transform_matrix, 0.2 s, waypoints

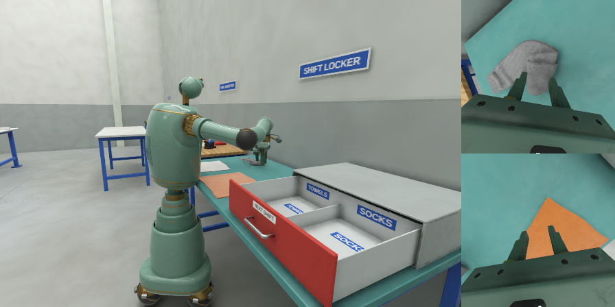R 430 -334 962, 0 0 -100, -73 -69 0, 40. L 643 72 887, 32 35 -88, -47 -75 -47, 44. Base. Camera -241 -1340 1265, 41 89 -21, 91 -42 1
right matrix: 0.686 -0.728 0.003 0.430 -0.728 -0.686 -0.003 -0.334 0.004 0.000 -1.000 0.962; gripper: 0.040
left matrix: 0.825 -0.466 0.321 0.643 -0.560 -0.753 0.346 0.072 0.080 -0.465 -0.882 0.887; gripper: 0.044
base: 0.000 0.000 0.000

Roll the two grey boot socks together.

right matrix: 0.685 -0.728 0.017 0.430 -0.728 -0.686 -0.011 -0.334 0.020 -0.004 -1.000 0.963
left matrix: 0.834 -0.426 0.350 0.649 -0.535 -0.780 0.326 0.067 0.134 -0.459 -0.878 0.845
